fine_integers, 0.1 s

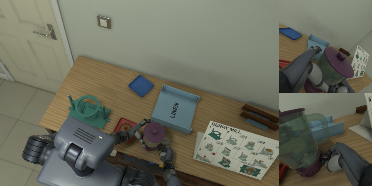R 390 -281 16, 37 67 -65, 88 -48 0, 0, tips 13 42 122, 15 62 126, 7 45 63, -10 42 56, -22 42 51. L 411 -199 129, 4 -95 -30, -100 -3 -2, 96, tips 16 36 107, 21 -130 107, 4 -130 109, -13 -130 106, -30 -122 87. Base. Camera -96 -194 1399, 51 9 -85, 31 -95 8
38964,-28132,1637,-21631,-12868,-10056,0,1310,4241,12177,1547,6168,12586,685,4457,6319,-1044,4225,5611,-2194,4154,5140,41100,-19870,12879,14543,-14300,10840,9600,1578,3557,10741,2090,-12995,10691,381,-12995,10879,-1256,-13008,10576,-3012,-12209,8709,0,0,0

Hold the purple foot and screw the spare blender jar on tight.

38948,-28124,1641,-21624,-12869,-10031,7,2406,8375,9206,3148,359,7786,682,4458,6306,-1044,4322,5611,-2173,4151,5094,41112,-19784,12925,14512,-14387,10835,9600,1574,3644,10635,2094,-12985,10634,370,-13066,10833,-1275,-13090,10502,-3074,-12478,8358,10,0,3
